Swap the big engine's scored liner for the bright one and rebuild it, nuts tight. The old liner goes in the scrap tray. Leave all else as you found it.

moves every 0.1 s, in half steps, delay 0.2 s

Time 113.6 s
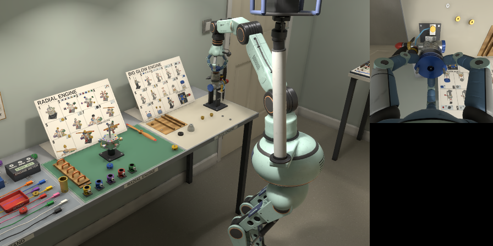C529 R548708796500600500403500474050t500465640i528516636m472516635e578629715

R500480500
R500474500t500511495
R500466500
R503458497
R517444486
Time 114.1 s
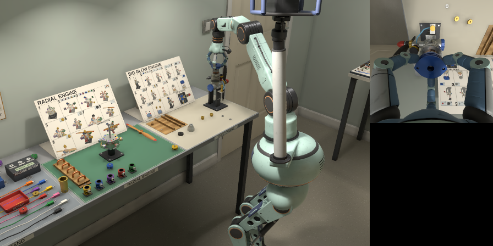C529 R548703796500600501403500474050t500466640i528516636m472516635e579628714

R534436471
R557452454
R574478440
R579506433i491493497m509493497
R575528438
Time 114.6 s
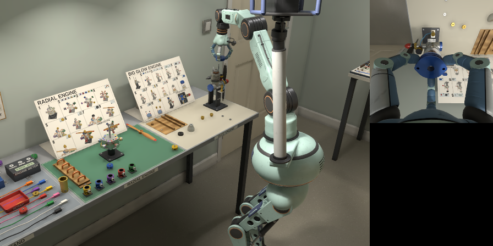C529 R557690788499600501403500474050t500466639i528517636m472516635e585616703

R565554447
R556574455
R541590467
R529598478
R520604485
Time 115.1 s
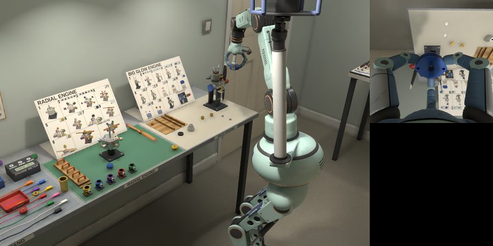C529 R575703773499600501403499474050t500466639i528517636m471516636e591609693

R513606490
R507604495
R504606498
R503606500
R500606500
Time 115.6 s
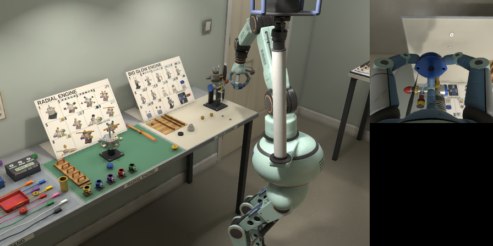C529 R579731770500600500403500474050t500466639i528517636m471516636e589615704

R499600502
R499592502
R499578502
R500562500
R500544500
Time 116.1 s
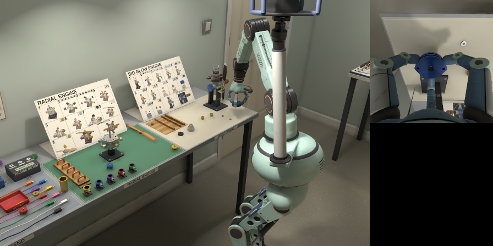C529 R579758770500600500403500474050t500466639i528517636m471516636e586628717

R500528500
R500518500
R500512500i492492497m509494497
hold
hold
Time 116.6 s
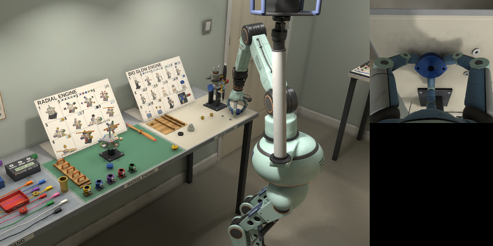C529 R579768770500600500403500474050t500466639i528517636m471516636e585633721

Rt500509497i494494498m507495498
Rt500503499i498498499m502498499
Rt500499501i501501501m499500501
R500502500t500496504i502502504m497501504
Rt500496505i503502506m497501506
Ri502501504m498501504
hold
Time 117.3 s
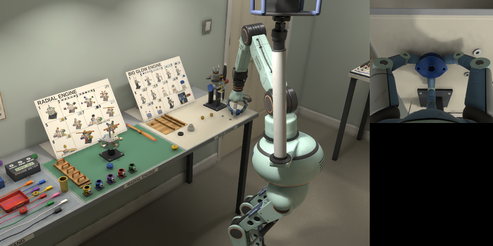C529 R579767770500600501403500474055t500466640i531518639m469518639e585633721

Rt500495502i502501502
Rt500494501
Ri503501502
Rt500493501
R501504498i503502503
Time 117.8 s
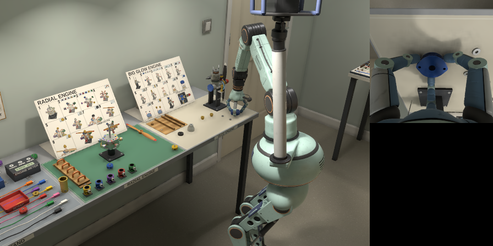C529 R579767770500600500403500474056t500464641i531518641m468518642e585633720

R501502498t500495502
R501498498i504502503
R501496498t500499501
Rt500501501i504502501
Rt500502500
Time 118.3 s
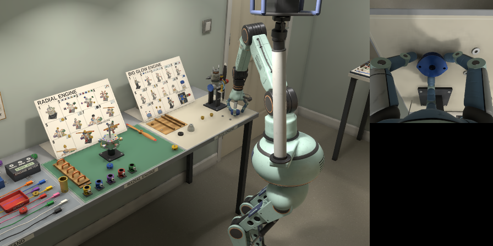C529 R580766770500600500403500474062t500459643i533519644m467518642e585632720

Rt500502500
Rt500501500i501500499
R500496500t500501497i497498493m502499494
R500480500t500506493i492495489
R500460500t500508490i497498494m503499494
R500432500t500503495i497498495m504498495
R500410497i498499498
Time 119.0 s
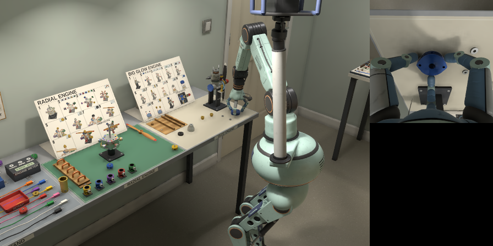C529 R580763770500600500403500474053t500465639i529517636m470517636e586629718

R500398497t500499500
R501392498t500501498
R500392500t500503498
R497394500t500501501i497499498m503499499
R493394505t500503501i494497497m506496498
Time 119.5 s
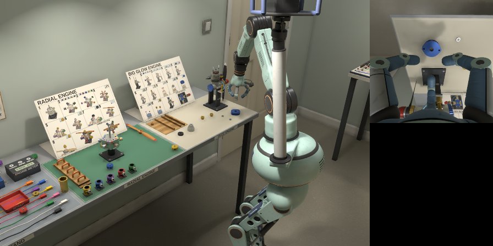C529 R579738770500600501403500474047t500467634i527515633m473516632e589615703

R488394508t500500499i500500499m500500501
R483394514t500501498i502501501m498501501
R475398521
R461408530
R448418540
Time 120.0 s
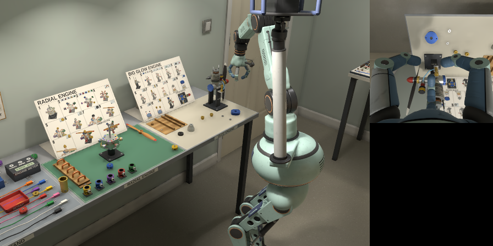C529 R576709773500600501403500474044t500469633i525515632m474515633e591609694

R436442551
R425464562
R419494568
R422520565
R439550551
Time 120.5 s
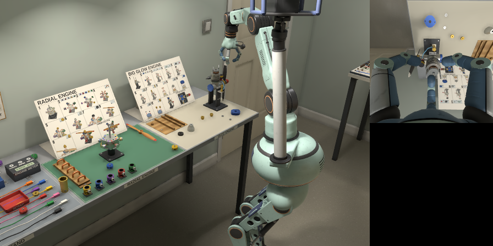C529 R560692786500600500403500474045t500469633i526515632m474515633e584618705

R458572535
R476576519
R491564508
R497548503
R500532500
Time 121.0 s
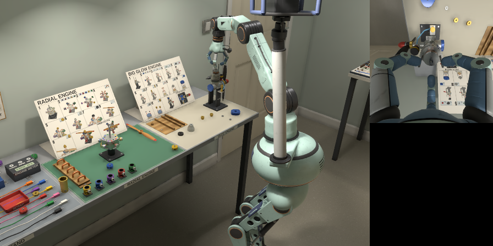C529 R548707796500600500403500474045t500469633i526515632m474515633e578630715

R500516500
hold
hold
hold
Rt500503500i496498500m504498500
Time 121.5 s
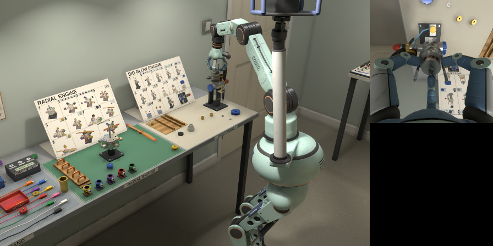C529 R548713796500600500403500474045t500469633i526515632m474515633e578630716

hold
Rt500506500i496498500m504498500
Rt500505500i496497500m504497500
Rt500504500i496497500m504497500
Rt500499500i500499500m501499500
Rt500501498i497498498m503498498
Rt500504497i494497496m506497496
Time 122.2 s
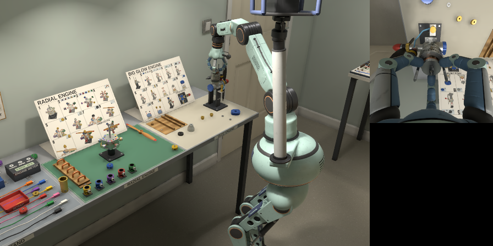C529 R548712796500600501403500474035t500474633i522513633m478512633e578630716

Rt500506497i493496496m507496496
hold
Rt500504498
hold
hold
R500496500
